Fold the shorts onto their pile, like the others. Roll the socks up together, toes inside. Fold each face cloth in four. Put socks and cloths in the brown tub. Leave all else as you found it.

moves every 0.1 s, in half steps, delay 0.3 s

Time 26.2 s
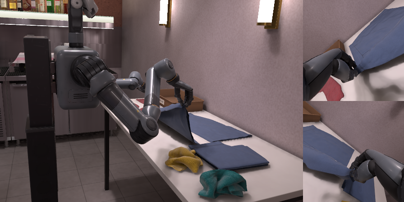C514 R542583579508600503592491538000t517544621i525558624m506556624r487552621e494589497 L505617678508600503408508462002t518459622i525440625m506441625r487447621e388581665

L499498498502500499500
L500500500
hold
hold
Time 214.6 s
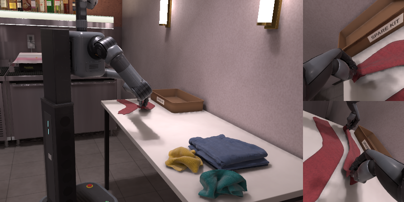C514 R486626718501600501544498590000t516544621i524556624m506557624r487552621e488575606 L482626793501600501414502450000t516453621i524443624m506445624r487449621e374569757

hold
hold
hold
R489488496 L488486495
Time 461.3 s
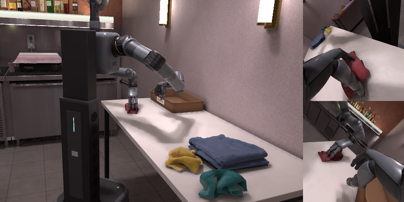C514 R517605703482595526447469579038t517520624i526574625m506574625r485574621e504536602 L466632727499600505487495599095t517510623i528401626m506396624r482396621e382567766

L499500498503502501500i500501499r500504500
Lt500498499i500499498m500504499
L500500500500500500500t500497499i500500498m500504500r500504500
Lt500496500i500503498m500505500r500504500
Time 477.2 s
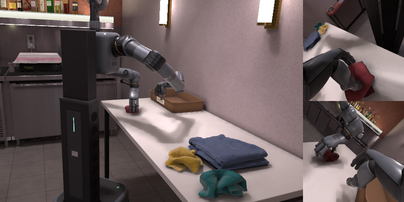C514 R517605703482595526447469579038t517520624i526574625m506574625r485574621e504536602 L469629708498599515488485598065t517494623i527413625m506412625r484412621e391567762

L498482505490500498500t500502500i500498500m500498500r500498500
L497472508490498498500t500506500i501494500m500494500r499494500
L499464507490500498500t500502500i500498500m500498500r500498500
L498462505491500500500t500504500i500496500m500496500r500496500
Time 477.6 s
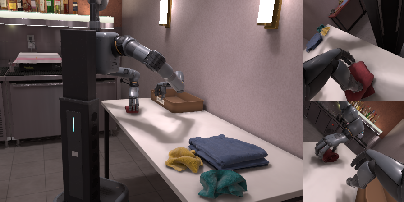C514 R517605703482595526447469579038t517520624i526574625m506574625r485574621e504536602 L469627708498599511488489599074t517498623i528408625m506408625r483408621e390567763

L500460504493500499500
L501456502496500500500t500503500i500498500m500497500r500497500
L499458503496500500500
L499472503
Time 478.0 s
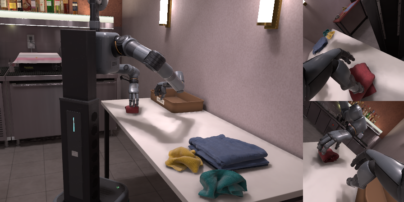C514 R517605703482595526447469579038t517520624i526574625m506574625r485574621e504536602 L468620709499600504488496599084t517503623i528403625m506403625r483403621e387566765

hold
hold
hold
R498490505 L488488508496488500500t500498501r500503500
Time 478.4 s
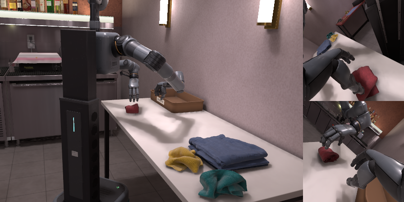C514 R517605703482595526447469579038t517520624i526574625m506574625r485574621e504536602 L469612709500600501488499599089t516506623i528401625m506401625r483400621e387565766

R498482510 L474474520490476498500t500494501i500503501m500501500r501506500
R496478515 L465470529488470495500t500497500i500502500m500502500r500501500
R495480516 L464472531488470495500t500497500i500504500m500504500r500504500
R496482515 L464474531487472497500t500499499m500504500r500504500
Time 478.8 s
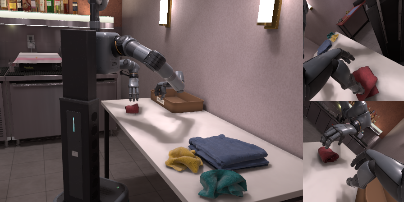C514 R517604703482595526447469579038t517520624i526574625m506574625r485574621e504536602 L468611710500600500484500599089t516506624i528401625m506400625r483401621e385565767

R498484514 L465478533487472497500t500497500i500505500m500507500r500504500
R497484517500502500500 L465482538489470496500m500505500r500504500
R494484519 L461484542490470494500t500494500i499506500m500505500r500504500
R492486520 L459486548492472493500t500497500i500503500m500505500
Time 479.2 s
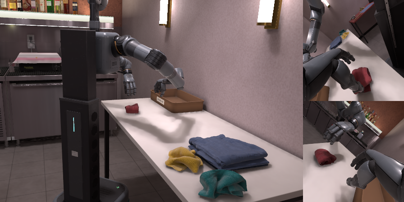C514 R516600706483595525447469579038t517520624i526574625m506574625r485574621e505534603 L460604716504599491463510592081t517502624i528405625m506404625r483406621e368566769

R491486522 L458486550492472493500t500495500i500505500m500505500r500504500
R491488522 L455488554490470494500m500505500r500504500
R492488524500502500500 L455490556490470494500t500494500i499506500m500505500r500504500
R492490524 L455492561492470493500t500492500i500504500m500505500r500504500
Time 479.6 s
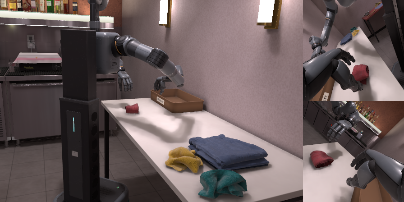C514 R515597710483595525447469579038t517520624i526574625m506574625r485574621e508533605 L453600725512598485444519581070t517497624i527411625m506410625r484411621e349566767

R491490522 L456494560492474493500t500497500i500503500m500505500r500505500e424464473
R494494514 L471498537496484496500t500497500i500504500r500505500
R498498505 Lt500497500
hold
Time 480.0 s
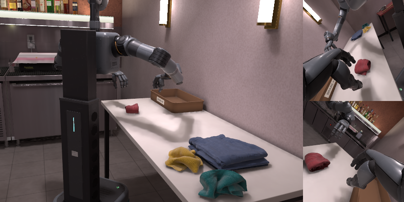C514 R513594715483595525448469580038t517520624i526574625m506574625r485574621e511532607 L443598737521596482429528564059t517491624i527416625m506416625r484415621e329561761

Lt500499500m500501500
L500500500t500495499i500504499m500502499
Lt500499500i500500499m500501500
B498500500
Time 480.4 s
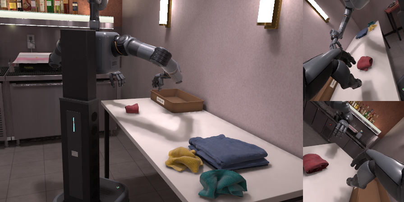C514 R512593717483595525448469580038t517520624i526574625m506574625r485574621e512531608 L440597742524595481425531558052t517488624i527419625m506419625r484420621e323558759

Lt500502500i500498500m500499500 B491500500
B481500500
B471500500
B462500499
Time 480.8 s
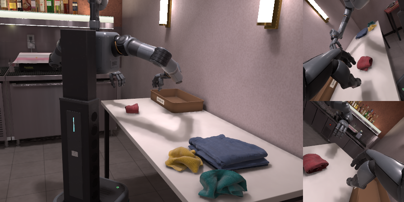C514 R512593717483595526448469580038t517520624i526574625m506574625r485574621e512531608 L440597742524595481425531559047t517485624i526421624m506421624r484420621e323558759

B454500499
B448500499
B442500499
B437500500
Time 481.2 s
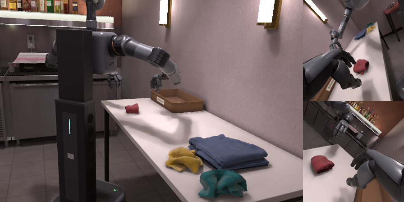C514 R508594707483595525448469580038t517520624i526574625m506574625r485574621e507531597 L435597731524595481425531558050t517487624i527420624m506420624r484420621e318558749

B433500500
B431500500
B432500500
B434500500
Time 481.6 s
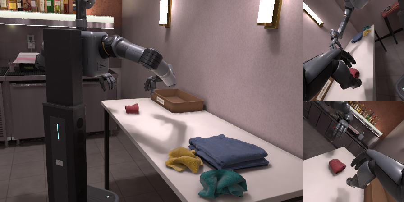C514 R498594684483595525448469580038t517520624i526574625m506574625r485574621e497531575 L425597709524595481425530559050t517487624i527420624m506420624r484420621e308558726

B436500500
B440500499
B446500499
B452500500
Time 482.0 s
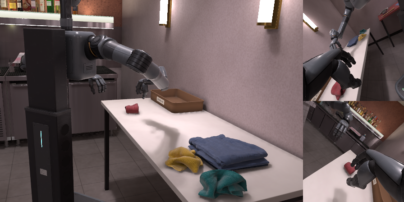C514 R485593656483595526448469580038t517520624i526574625m506574625r485574621e484531548 L412597681524595481425530559050t517487624i527420624m506420624r484420621e296558699

B460500500
B469500500
B478500500
B488500500
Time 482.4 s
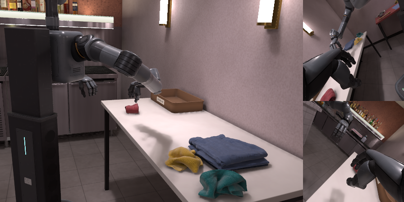C514 R475593634483595526448469580038t517520624i526574625m506574625r485574621e474531525 L403597659524595482425530559050t517487624i527420624m506420624r484420621e286558677

B496500498
B500500493
B501500484
B500500473
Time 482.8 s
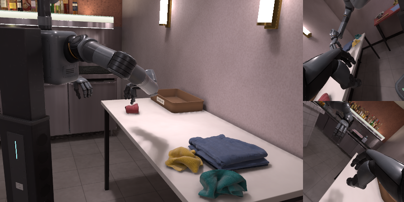C514 R471593625483595526448469580038t517520624i526574625m506574625r485574621e470531516 L398597649524595482425530559050t517487624i527420624m506420624r484420621e282558668

R500500496 B500500463
B500500455
R501500497500502500500 L502500499 B500500449
L503500501 B500500443
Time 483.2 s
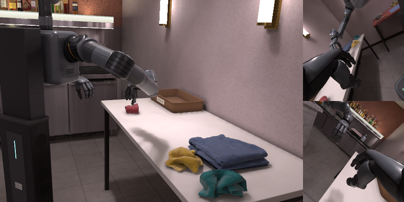C514 R473594621484595526452469582038t517520624i526574625m506574625r485574621e467531512 L402597649523595480428531562050t517487624i527420624m506420624r484420621e286558671

B500500436
B500500430
B500500425
B500500422
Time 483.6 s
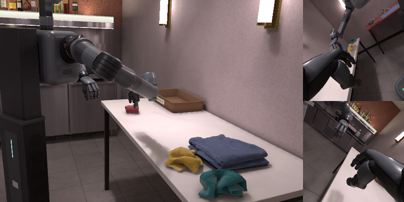C514 R478594604489595528465469589038t517520624i526574625m506574625r485574621e456531497 L412597642520595477438530572050t517487624i527420624m506420624r484420621e301558682

B500500419
R499500498 L500500500 B500500418
B500500418
B500500418
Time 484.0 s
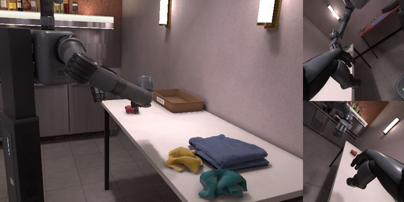C514 R481594578495595530486469594038t517520624i526574625m506574625r485574621e436531479 L425597630514595473455530584050t517487624i527420624m506420624r484420621e325558694

B500500420
B500500423
B500500427
R501498502 B500500433
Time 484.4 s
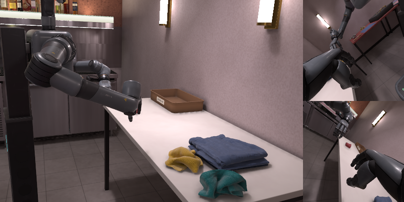C514 R477594550503595531509469595038t517520624i526574625m506574625r485574621e409531464 L436597614507595470477530592050t517487624i527420624m506420624r484420621e355558700

B500500439
B500500446
B500500453
B500500461
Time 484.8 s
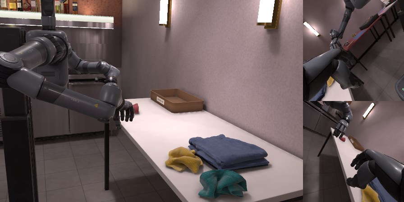C514 R468594525509595529530469590038t517520624i526574625m506574625r485574621e383531458 L442597598501595470498530595050t517487624i527420624m506420624r484420621e382558699

R501500502 B500500470
L499500503 B500500479
R501500502 B500500488
B502500494
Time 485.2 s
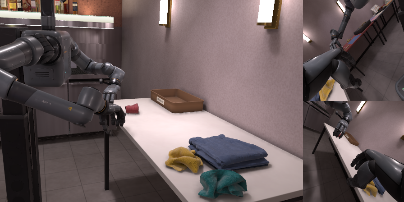C514 R459593511514595528543469585038t517520624i526574625m506574625r485574621e365531456 L444597586496595470512530595050t517487624i527420624m506420624r484420621e399558695

B510500489
R501500502 B524499474
B538498457
R510506497 B550497446
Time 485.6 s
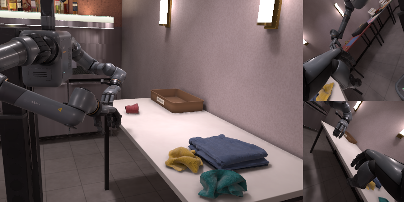C514 R457593507515595527546469583038t517520624i526574625m506574625r485574621e360531456 L444597583495595470516530594050t517487624i527420624m506420624r484420621e405558694

B557497441
R503502496 B560497438
B559497437
L496498497 B555497440
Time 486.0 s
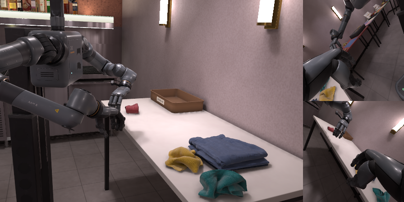C514 R462593497518595525555469577038t517520624i526574625m506574625r485574621e361531458 L459597574492595471527531591050t517487624i527420624m506420624r484420621e432558689

B547497449
L497500499 B536498462
R496498502 B522499479
hold
